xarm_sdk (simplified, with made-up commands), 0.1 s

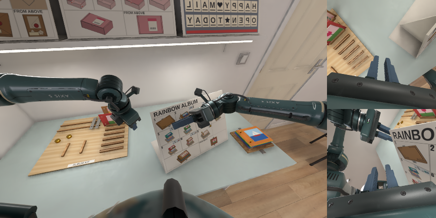R 392 -21 257, -30 90 -31, 76 3 -65, 21. L 423 160 209, 25 -5 -97, -58 -80 -11, 16. Base. Head 4 39. Camera 115 6 558, 78 5 -63, 7 -100 0
right.set_servo_cartesian([392.0, -20.8, 257.5, -115.6, -44.0, 37.0])
right.set_gripper_position(159)
left.set_servo_cartesian([423.2, 159.9, 208.9, -173.4, -13.0, -37.5])
left.set_gripper_position(123)
base.move(0.0, 0.0, 0.0)
head.move(3.9, 39.0)

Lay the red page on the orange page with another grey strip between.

right.set_servo_cartesian([392.2, 23.7, 290.0, -123.1, -50.7, 45.8])
left.set_servo_cartesian([451.1, 204.6, 191.4, -173.4, -10.3, -45.0])
base.move(0.0, -0.2, 0.0)
head.move(3.9, 38.9)
